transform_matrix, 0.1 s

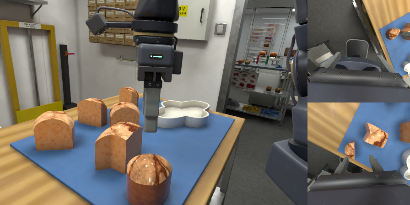R 411 -281 156, -1 0 -100, -32 -95 1, 63. L 350 -10 316, 0 0 -100, 0 -100 0, 110. Base. Camera 534 0 281, -39 -86 -31, -92 39 7
right matrix: 0.947 -0.322 -0.011 0.411 -0.322 -0.947 -0.004 -0.281 -0.009 0.008 -1.000 0.156; gripper: 0.063
left matrix: 1.000 0.000 -0.001 0.350 0.000 -1.000 0.001 -0.010 -0.001 -0.001 -1.000 0.316; gripper: 0.110
base: 0.000 0.000 0.000

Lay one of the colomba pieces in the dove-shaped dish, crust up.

right matrix: 0.922 -0.387 0.000 0.421 -0.387 -0.922 0.000 -0.254 0.000 0.000 -1.000 0.127
left matrix: 1.000 0.000 -0.001 0.349 0.000 -1.000 0.001 -0.010 -0.001 -0.001 -1.000 0.316
base: 0.000 0.000 0.001
